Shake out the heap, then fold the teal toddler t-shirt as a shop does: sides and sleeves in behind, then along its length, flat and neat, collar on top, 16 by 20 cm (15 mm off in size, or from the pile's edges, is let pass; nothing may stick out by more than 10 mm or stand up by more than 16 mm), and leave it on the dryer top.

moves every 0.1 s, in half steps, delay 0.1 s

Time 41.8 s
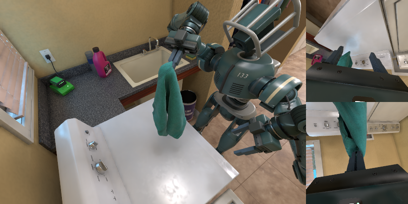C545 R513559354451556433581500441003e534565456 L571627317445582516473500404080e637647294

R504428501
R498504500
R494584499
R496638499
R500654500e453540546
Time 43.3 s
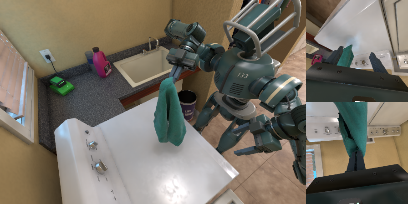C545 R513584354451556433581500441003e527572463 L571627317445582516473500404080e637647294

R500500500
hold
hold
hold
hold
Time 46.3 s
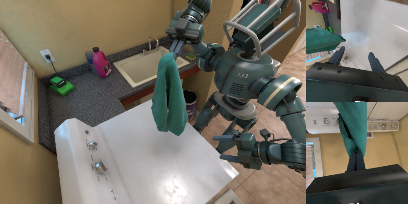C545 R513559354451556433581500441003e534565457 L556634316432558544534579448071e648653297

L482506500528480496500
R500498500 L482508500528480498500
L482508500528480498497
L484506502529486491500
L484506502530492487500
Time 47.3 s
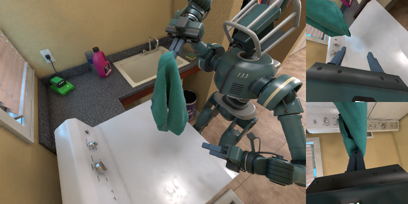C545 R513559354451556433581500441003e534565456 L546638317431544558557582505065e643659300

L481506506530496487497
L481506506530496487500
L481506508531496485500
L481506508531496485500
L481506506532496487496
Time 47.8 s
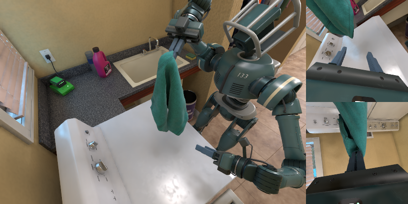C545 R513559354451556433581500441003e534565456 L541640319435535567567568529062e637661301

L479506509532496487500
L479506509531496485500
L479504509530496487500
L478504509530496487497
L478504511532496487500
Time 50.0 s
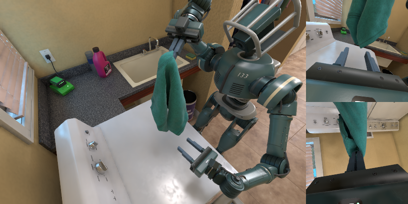C545 R513559354451556433581500441003e535565456 L525643326435500576576500565049e624671311

R500462500 L479490509522520514500
R500464500 L481488508520520514500
R502464500 L482488510520518514500
R502466500 L482488512519516512500
R500472500 L484488512517514511503
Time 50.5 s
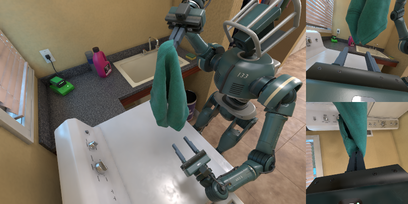C545 R513548354451556433581500441003e539562451 L520640329451476584587499550052e610671317

R500478500 L485488514514512509500
R500484500 L483488516510510508500
R500490500 L484486518510510506500
L486488518
L486490520504504501500
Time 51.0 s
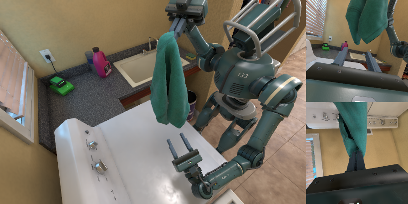C545 R513544354451556433581500441003e541561449 L516637333462464585592500540055e602668321

L488490521502502502500
L487490524
L487488524
L487486525
L486484528
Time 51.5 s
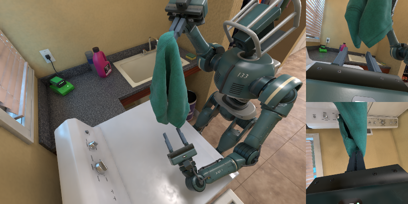C545 R513544354451556433581500441003e541561449 L512634339464462585592500539055e599668324

L486482530
L486482530
L487482532
L487480534
L491480533
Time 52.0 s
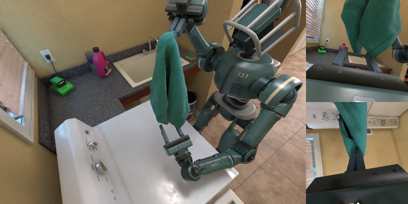C545 R513544354451556433581500441003e541561449 L509629348464462585592500539055e597668326

L494488520
hold
L500500500
hold
L500500500500500500490
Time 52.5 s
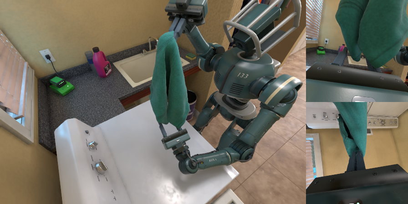C545 R513544354451556433581500441003e541561449 L508627351463462585592500539055e596669327

hold
hold
hold
L502500500500500500489
hold
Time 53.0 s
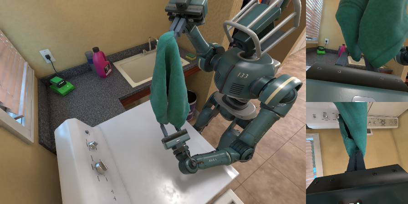C545 R513544354451556433581500441003e541561449 L508627351464462585592500539036e596669327

L500500500500500500496
hold
L500500500500500500490
L500500500
hold
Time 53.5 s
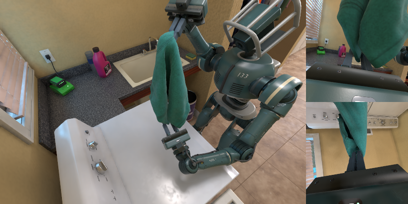C545 R513544354451556433581500441003e541561449 L508627351463462585592500539022e596669327

hold
L500500500500500500490
hold
L500500500500500500497
hold
L500500500500500500495
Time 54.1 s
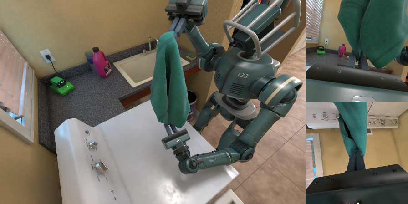C545 R513544354451556433581500441003e541561449 L508627351463462585592500539010e596669327

L500500500500500500495
hold
hold
hold
hold
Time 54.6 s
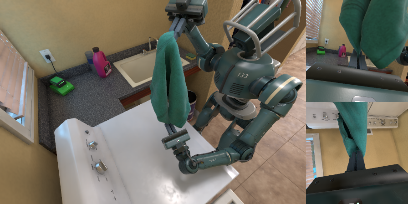C545 R513544354451556433581500441003e541561449 L508627351463462585592500539003e596669327

hold
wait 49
R495506507 L502496498494498499500
R491512512502500500500 L502492498487494499500
R486516518 L501490496483492498500
R488518517502502498500 L501492496481492498500
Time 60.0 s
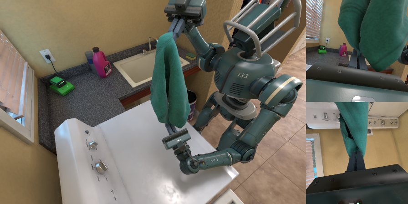C545 R512546356451556433581500441003e539562452 L508626351461468586591502542003e597667324

R486520518 L503490495481492498500
R486520520 L503490493481492498500
R485522522502500500500 L503490493479490499500
R483522522502502500500 L503490493477490497500
R482522521502502498500 L504488491477490497500
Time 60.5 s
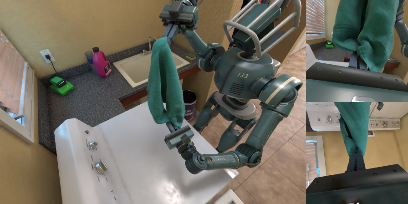C545 R508551361451557434580500440003e534564459 L508623349453485587587509548003e600663318

R483524522 L504486491477490497500
R481524525502500500500 L502488491477488497500
R481524525502502500500 L502486491475488498500
R481526525502502498500 L504488491475488498500
R481526525502502498500 L506486488475488498500
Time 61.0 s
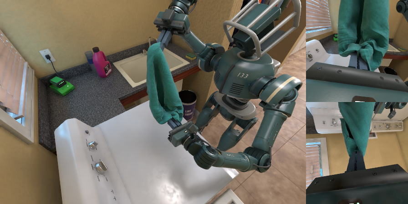C545 R503558368451559436579500439003e530568466 L509619347444506583582519554003e603656310

R479526525e490510529 L504486489475488498500
R479528525504500499500 L503484487473488498500
R480528527504502499500 L503486487472488496500
R480528527 L505484487472488496500
R480528527502502498500 L506484488472488496500
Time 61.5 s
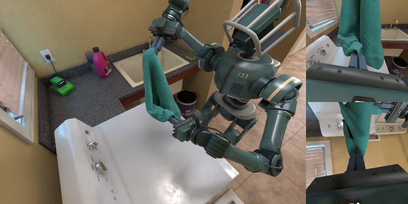C545 R497565375451561438578500438003e527572474 L510615344436527572576530557003e605646304

R480528527 L505484487472488496500
R480528527 L505484487473488498500
R478528528502502500500 L505484487473488498500
R478528528503502497500 L505484487472488496500
R480528527 L505482485472486496500
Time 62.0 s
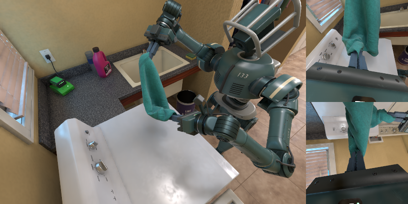C545 R492573382451562439578500437003e524577481 L512611340429545555571543556003e606636301

R480528527502502500500 L505482485473486498500
R480528527502502500500 L505482487473488498500
R482528527 L507484486472488496500
R481526525502502498500 L507482484472488496500
R479526525 L505482487475490498500
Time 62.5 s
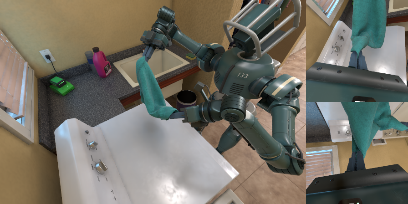C545 R486581390451564441577500436003e522583488 L513606336425558532565555551003e605625300

R481526525502500500500 L505482487475490498500
R481526525502500500500 L505484487475488498500
R481524525502502498500 L506482488477488497500
R483524522502502498500 L506484488479490497500
R484522520502502500500 L505484487479490497500
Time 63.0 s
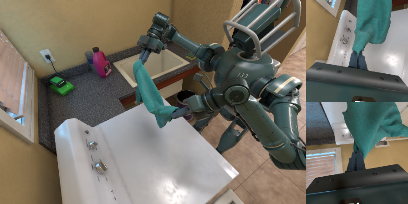C545 R481588396451565442576499435003e522588493 L514602333425565510562565544003e604617300

R484522520502502500500e504508518 L505484487479490499500
R484520520 L506484488479492499500
R486518520502500500500 L506486490481492498500
R488518519 L506486490481492498500
R488518517502502498500 L504486491483492498500
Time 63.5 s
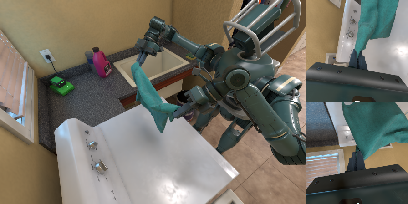C545 R477593402451566444576500435003e522591498 L516598329426566491560572536003e603610302

R489516515 L504488491485494497500
R494510508 L503494493491496498500
L502498498
R500498500
hold
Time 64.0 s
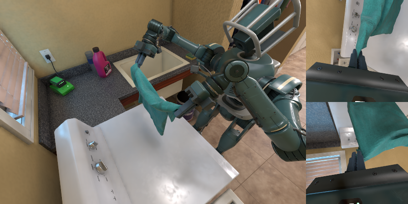C545 R475596404451567444575500434003e522592499 L517596328427566483559574532003e602608302

hold
hold
L500500500
hold
hold
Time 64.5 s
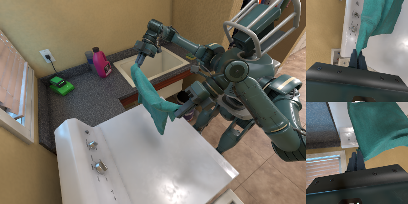C545 R475596404451567444575500434003e522592499 L517596328427566483559574532003e602608302

hold
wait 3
R528500516 L529502518
R559502532 L559502534
R569502540 L571502539
R564504537 L566502536
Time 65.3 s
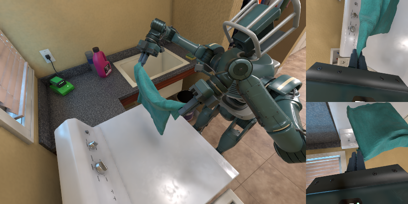C545 R483596408451567444575500434003e525594506 L525596332427566483559574532003e606608300

R557506532 L557508532500500500500e532486487
R554510529 L552510529e530484489
R549510528 L549510528e527484492
R545510525 L545510525e529484491
R540512522 L540512522e525486494
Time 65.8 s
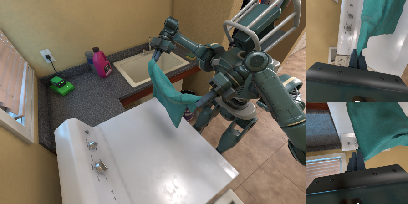C545 R498598417451567444575500434003e530597514 L540598341427566482559574532003e614604297

R535514519 L536514521e518492496
R528514516 L531514518e519490496
R526514515 L526516515e523488495
R521516512 L521518512e518494496
R516518509 L516518509e512500497
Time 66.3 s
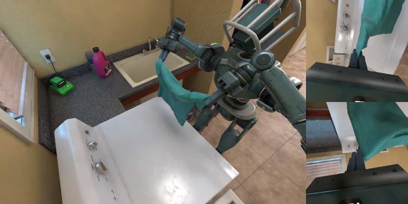C545 R507602421451567444575500434003e532600519 L548602345427566482559574532003e619602296

R510518506 L510518506
R507518503 L505518505
R500522500 L500522502
R496526499 L497526497
R491532496 L492532494
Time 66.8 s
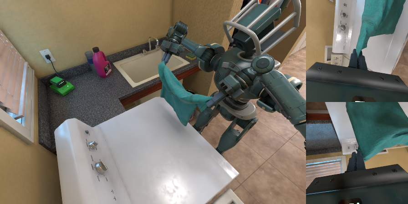C545 R508607422451567444575500434003e533603521 L550608347427566483559574532003e621604295

R488536492 L486536493
R483540489500500502500 L484540491
R481542490 L481542490
R479542490e501508504 L481542488
R479540488 L479540488
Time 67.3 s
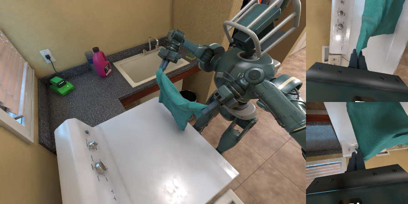C545 R504618420451567444575501434003e533606522 L546618344427566483559574532003e621611293

R479538488 L478540486
R479540488 L478540486
R475538487 L476538487
R474538485 L474538485
R474538483 L474538483
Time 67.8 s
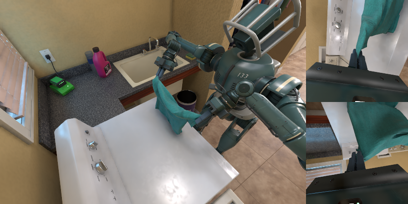C545 R498628417451567444575500434003e531608520 L540629341427566483559574532003e622618293

R472538484 L472538484
R470538484 L469538482
R467538483 L467538483
R465538481 L467538481
R464540479 L464538479
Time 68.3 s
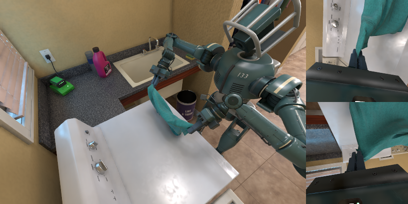C545 R490639412451567444575500434003e527610516 L531639336427566483559574532003e621624293

R462538478 L462540478
R460538478e482502475 L460540478
R460540478500498500500e484498475 L460538476
R458538477 L460538476e489512505
R455536475 L455538475
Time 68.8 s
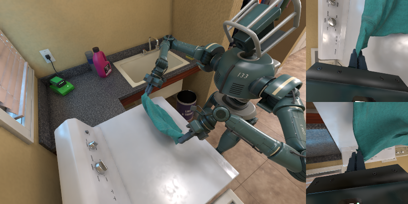C545 R479650406451567444576500435003e522611509 L520650330427566483559574532003e618629294

R453538474 L453538474
R453542474 L453540472
R451540472 L453540472
R449538473 L451538472
R448538471 L448538471
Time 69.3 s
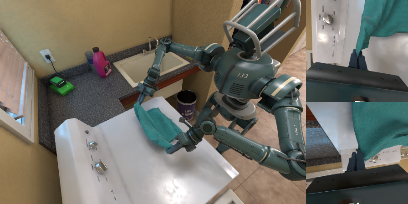C545 R466660399451567444576500434003e516613499 L507661323427566483559574532003e612633297

R446540469 L446540469
R444540470 L443540468
R443540468 L443538468
R441540468 L443538466
R439540467 L441538464
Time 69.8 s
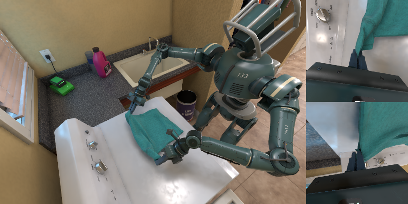C545 R451671390451567444576500435003e511618484 L492671315427566483559574532003e603638303

R443536468 L441536466
R464522479 L463522480
hold
R500498502
hold
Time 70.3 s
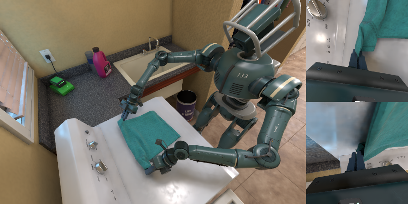C545 R441678385451567444575500434003e510622476 L482678309427566483559574532003e597639307

hold
hold
L500500500
R500500500500500500510
hold
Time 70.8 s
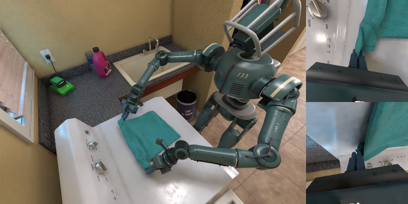C545 R441678385451567444575500434005e510622476 L482678309427566483559574532003e597639307

hold
hold
R500500500500500500513
hold
hold
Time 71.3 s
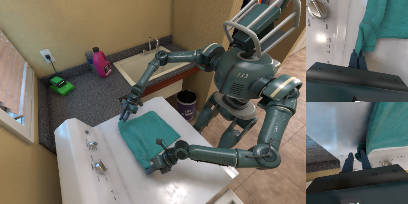C545 R441678385451567444575500434026e510622476 L482678309427566483559574532003e597639307

hold
R500500500500500500513
hold
hold
hold
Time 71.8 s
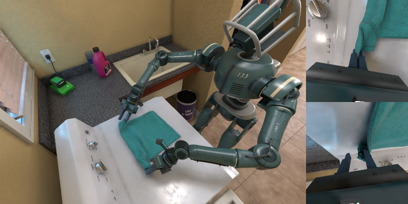C545 R441678385451567444575500434039e510622476 L482678309427566483559574532003e597639307

hold
R500494502502502498500
R501486506503506497500
R507470511505510497500
R510458518506514492500
R514452524508518490500
R516452525508522490500
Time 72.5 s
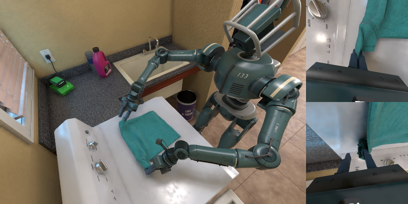C545 R443671388450571451569500428039e510616478 L482678309427566483559574532003e597639307

R518458525510524490500
R519470522510522490500
R521482518508522488500
R522494514501522487500e501482496
R523500509499522488500e501486496
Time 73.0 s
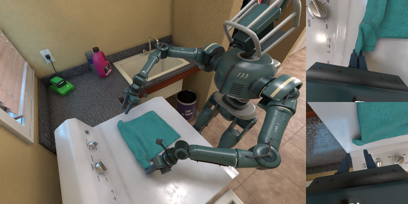C545 R448662394449580468553499415039e511609478 L482678309427566483559574532003e597639307

R524502507498520490500e501488496
R526504504498520490500
R527502502498522490500
R531500499499524488500
R532502497499524488500
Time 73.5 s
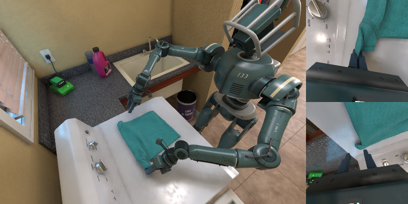C545 R455663396451584476534493406039e511606477 L482678309427566483559574532003e597639307

R534502494497522488500
R537502491497522488500
R539502489497524488500
R540502487497524488500
R542504484497524488500
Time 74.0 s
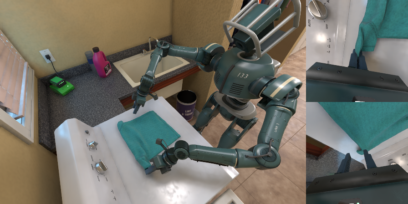C545 R465663394456589485511489401039e511605472 L482678309427566483559574532003e597639307

R543504484499524488500
R545504481499526488500
R546504477497526488500
R549506474497526486500
R551506474497526486497
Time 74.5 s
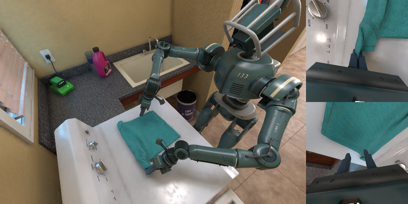C545 R477664388464593493486487402039e511604464 L482678309427566483559574532003e597639307

R553506471497526486500
R554506469497526486500
R556506467497526486500
R557508464499528486500
R559508464499528486500e510496455
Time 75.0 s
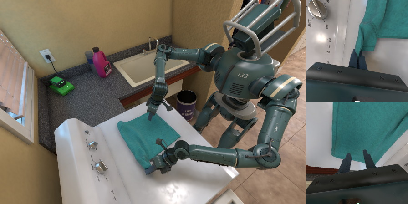C545 R492666380475597498460488409036e512604454 L482678309427566483559574532003e597639307

R560508459497528486500
R564508457497528486500
R566510456496530484500
R565510454496530484500
R569512451497530486500
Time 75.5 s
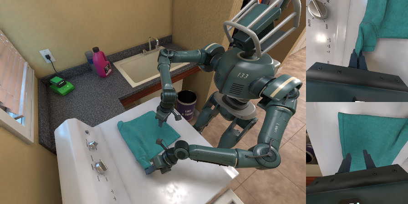C545 R509668368488599501436493424036e516606441 L482678309427566483559574532003e597639307

R572512449497530486500
R572510447496530484500
R553510461497522488500
R523506484499510494500
R503500497
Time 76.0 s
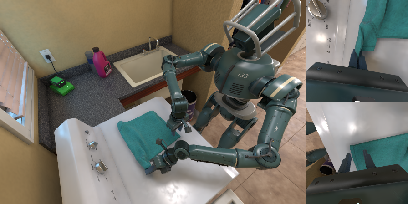C545 R525671356500600501419500442036e520609431 L482678309427566483559574533003e597639307

hold
hold
R498514500
R496530499500500500497
R496542499
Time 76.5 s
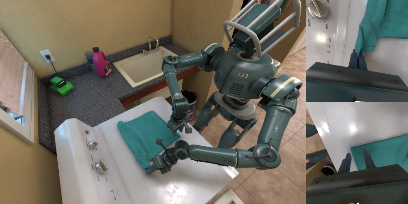C545 R525673356500600500419500442036e519610431 L482678309427566483559574532003e597639307

R498544498500498502500
R498542498
R496536499
R496520501
hold
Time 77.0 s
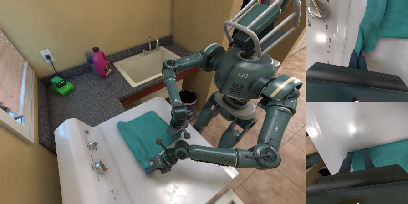C545 R524683356500600501419500441033e519615430 L482678309427566483559574532003e597639307

R500500500
hold
hold
R500504500
R500508500
R500512500
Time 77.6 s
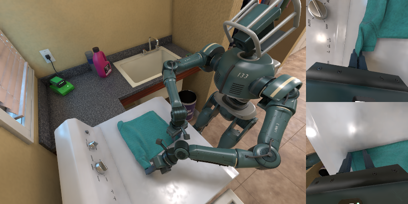C545 R524685356500600500419500441033e519616430 L482678309427566483559574532003e597639307

R500512500
R502510502
R502510502
R500500500
hold
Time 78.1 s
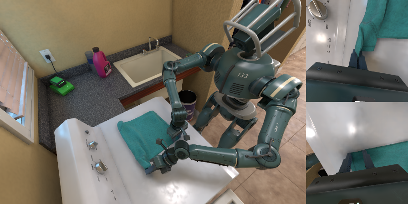C545 R524686356500600500419500441033e519617429 L482677309427566483559574532003e597639307

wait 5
R500504500
hold
R500504500
R500506500500500500494
hold
hold
